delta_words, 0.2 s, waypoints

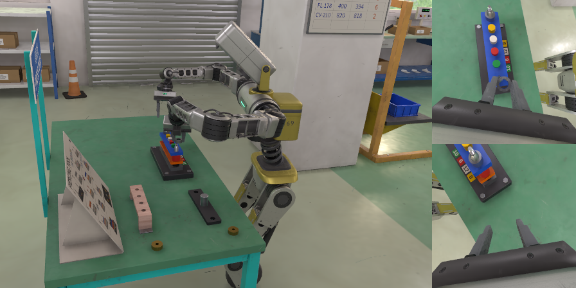R -216 722 1974, -1 93 -36, -100 0 2, 52. L -116 688 1609, 1 87 50, 100 0 -2, 29. Base. Camera 861, 2 40 92, 100 -6 0

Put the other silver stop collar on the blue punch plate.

R near 1 L left 9 down 1 away 9 tipaway 0 close 10 B500500500
